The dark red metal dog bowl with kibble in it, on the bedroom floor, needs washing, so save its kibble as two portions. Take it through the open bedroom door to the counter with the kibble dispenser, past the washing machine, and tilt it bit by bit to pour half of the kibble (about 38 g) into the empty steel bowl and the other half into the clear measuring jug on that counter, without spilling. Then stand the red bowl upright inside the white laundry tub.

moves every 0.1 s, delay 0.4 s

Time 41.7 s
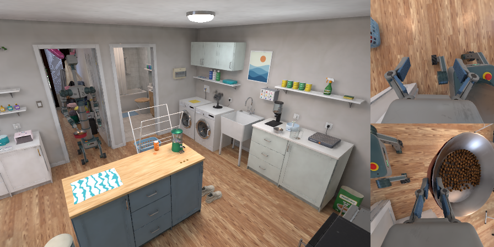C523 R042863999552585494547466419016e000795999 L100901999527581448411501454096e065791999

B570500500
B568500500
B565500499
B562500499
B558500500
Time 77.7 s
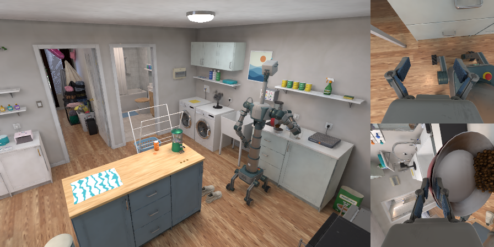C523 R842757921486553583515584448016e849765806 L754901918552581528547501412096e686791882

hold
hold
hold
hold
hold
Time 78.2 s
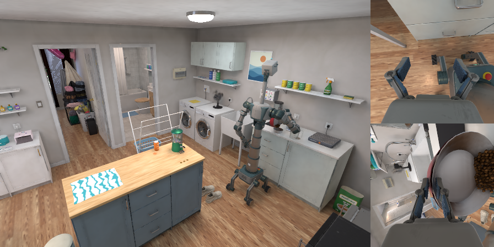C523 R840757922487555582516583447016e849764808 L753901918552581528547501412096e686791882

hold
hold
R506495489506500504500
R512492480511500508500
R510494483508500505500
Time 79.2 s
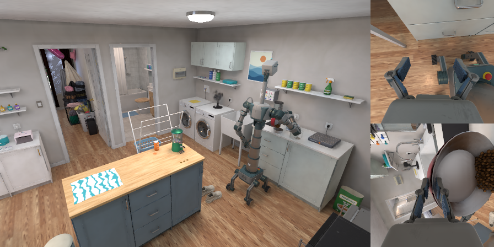C523 R844755916483545588510589456016e848767799 L754901918552581528547501412096e686791882

R489502513492500494500
R495499504
hold
hold
hold
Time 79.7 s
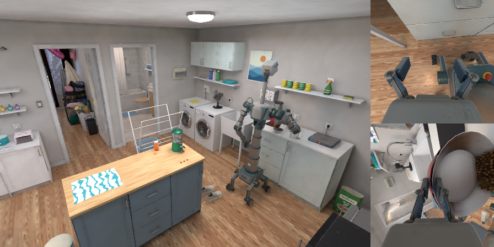C523 R841757922487556581517582446016e850764808 L754901918552581528547501412096e686791882

hold
hold
R506495489507500505500
R512492481512500508500
R509494484509500506500
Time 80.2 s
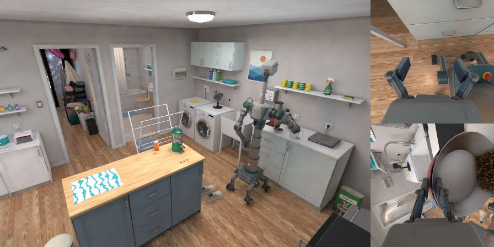C523 R841757922487556581517582446016e850764808 L753901918552581528547501412096e686791882

R502498496502501501500
R493502510494500496500
R487503518489500493500
R489501513492500495500
R495498504498500498500
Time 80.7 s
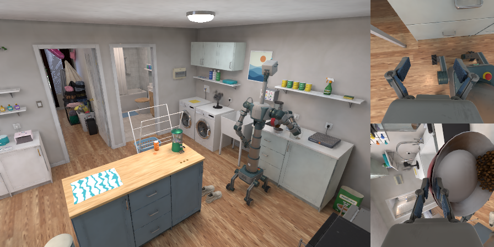C523 R844755917483545587510589456016e848767799 L753901918552581528547501412096e686791882

hold
hold
hold
hold
hold
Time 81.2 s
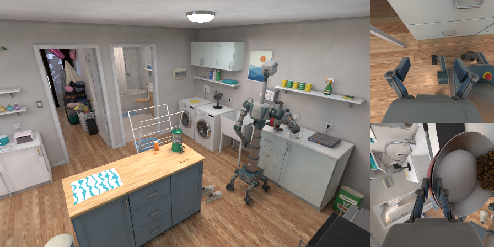C523 R841757923487556582516583446016e849764808 L753901918552581528547500412096e686791882

hold
R497497501499500498500
R495496504496500497500
R491493509492500494500
R489492513489500491500
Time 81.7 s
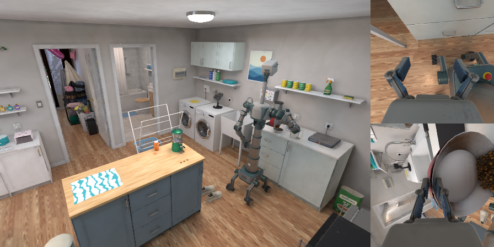C523 R841757922487556582516583446016e849764808 L753901918552581528547501412096e686791882

R488492515488500491500
R488492514488500491500
R489493512488500491500
R491493509488500491500
R499491499489500492500
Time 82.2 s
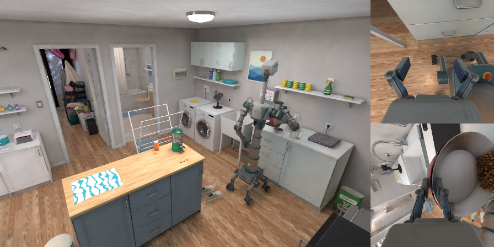C523 R837755928494570571526570433016e852756822 L754901918552581528547501412096e686791882

R508489487491500494500e508479505
R515486476493500496500
R520484469496500497500
R522484467
R522484468
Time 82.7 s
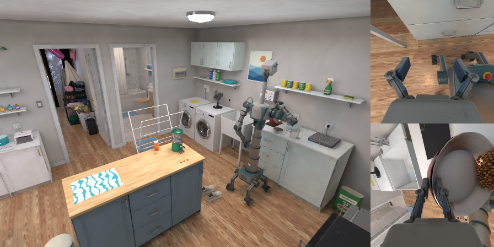C523 R835752931506584555534550420016e853744834 L753901918552581528547500412096e686791882

R522483468501500501500
R522482467503500503500
R522483467505500504500
R521483468506500504500
R522482467506500504500
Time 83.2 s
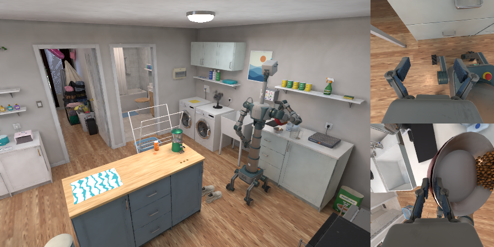C523 R845745916508585552536546419016e859741825 L753901918552581528547500412096e686791882

R523482466507500505500
R522484466508500505500
R522487467508500505500
R521490468508500505500
R520493470508500505500
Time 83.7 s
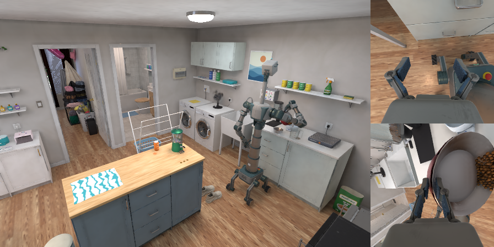C523 R859735896500578562531559426016e863742801 L754901918552581528547501412096e686791882

R514495478506500504500
R508496487503500502500
R502497495501500501500e499497492
hold
R498498501
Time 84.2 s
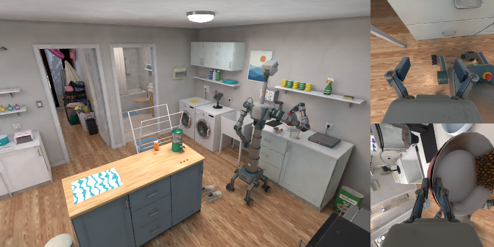C523 R870731880493567574525573436016e860745781 L754901918552581528547501412096e686791882

hold
hold
hold
R497497501
R497497502
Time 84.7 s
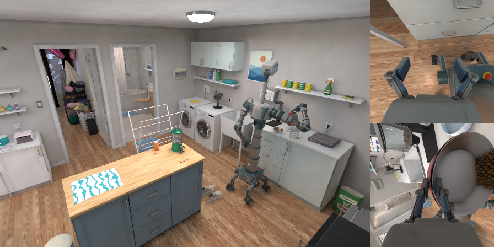C523 R871731879492567574524573437016e859745779 L754901918552581528547501412096e686791882

hold
hold
R499500499
R501503499501501501500
R504505498503501503500
